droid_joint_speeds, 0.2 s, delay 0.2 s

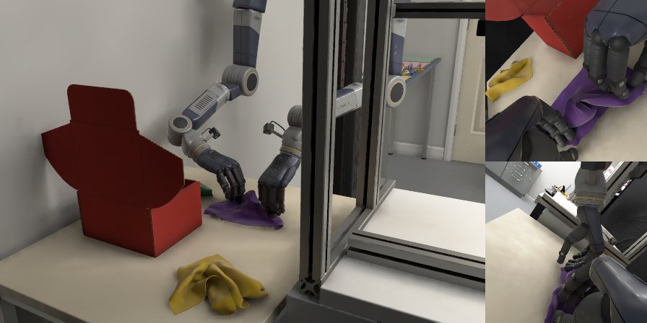R joints 13 17 -9 52 62 -77 -107, 439 -78 22, 4 34 -94, 13 93 35, 12, tips 15 34 124, 21 60 125, 4 61 125, -13 61 122, -28 63 109. L joints -42 4 18 76 -8 -47 12, 449 42 18, -5 1 -100, -97 25 6, 8, tips 15 -36 124, 21 -58 125, 4 -58 125, -13 -59 122, -28 -61 109. Torso joints 742. Base. Camera 1452 559 549, -81 -49 -34, -51 86 -3

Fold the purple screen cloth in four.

[0.00, 0.02, 0.00, -0.03, 0.00, 0.00, -0.01, 0.87, 0.000, 0.000, 0.000, 0.000, 0.000, 0.000, 0.000, 0.000, 0.000, 0.000, 0.000, 0.000, 0.000, 0.000, 0.000, 0.00, 0.01, 0.00, -0.01, 0.00, 0.00, 0.00, 0.92, 0.000, 0.000, 0.000, 0.000, 0.000, 0.000, 0.000, 0.000, 0.000, 0.000, 0.000, 0.000, 0.000, 0.000, 0.000, -0.001, 0.000, 0.000, 0.00]
